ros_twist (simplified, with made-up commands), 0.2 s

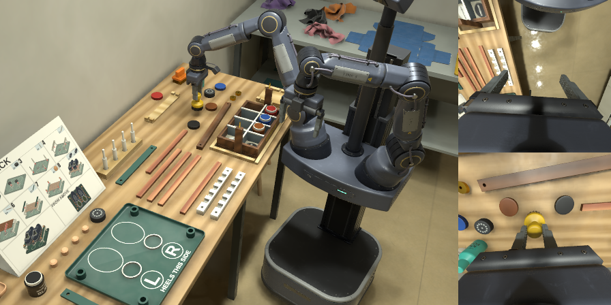R 161 -647 99, 0 0 -100, 97 22 0, 30. L 371 -73 321, 0 0 -100, 0 100 0, 110. Base. Camera 1496 424 1175, -65 -43 -63, -59 81 5

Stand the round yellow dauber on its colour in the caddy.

right_twist: {linear: {x: -0.084, y: 0.255, z: 0.081}, angular: {x: -0.01, y: 0.00, z: -0.07}}
right_gripper: {position: 0.000}
left_twist: {linear: {x: -0.001, y: 0.004, z: 0.001}, angular: {x: 0.00, y: 0.00, z: 0.00}}
left_gripper: {position: 0.110}
cmd_vel: {linear: {x: 0.000, y: 0.000}, angular: {z: 0.00}}
